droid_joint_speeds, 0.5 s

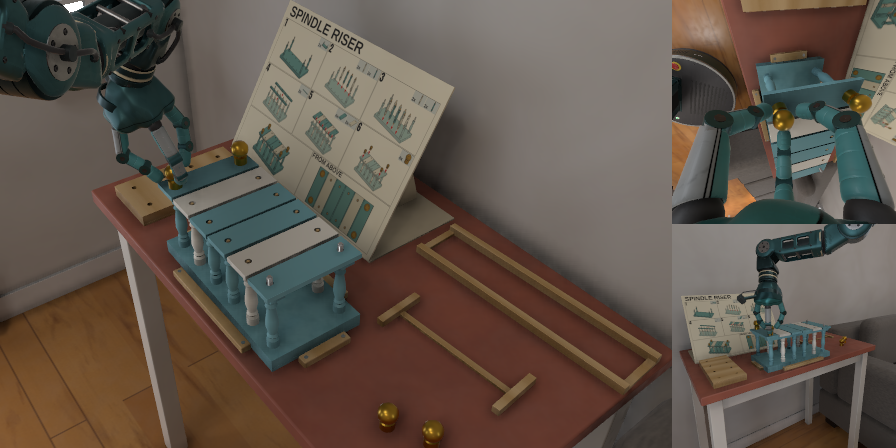R joints -68 43 41 22 -91 72, 271 478 166, 29 -2 -96, 95 -8 29, 33, tips 0 -25 152, 22 13 152, -21 12 152. Torso joints 823. Base. Camera 371 -430 763, 12 78 -62, 99 -15 1

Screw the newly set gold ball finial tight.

[0.00, 0.01, -0.02, -0.65, -0.50, -2.10, 0.77, 0.000, 0.000, 0.000, 0.000, 0.000, 0.000, 0.000, 0.000, 0.000, 0.000, 0.000, 0.000, 0.000]
